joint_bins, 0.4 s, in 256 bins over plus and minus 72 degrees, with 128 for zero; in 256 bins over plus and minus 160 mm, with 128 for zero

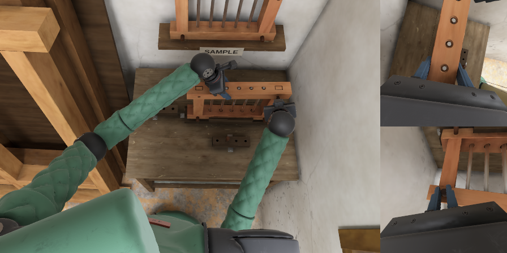R joints -4 -1 23 125 4 -73 149, 627 -468 269, 70 -23 -68, -2 94 -34, 14. L joints 36 4 -54 92 48 -82 -28, 681 -264 273, 1 -52 -85, -100 -2 0, 56. Torso joints 945. Base. Camera 142 -118 1271, 35 0 -94, 2 -100 0

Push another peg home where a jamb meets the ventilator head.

130 128 127 126 127 128 128 0 128 128 128 128 128 128 128 106 128 128 128 128
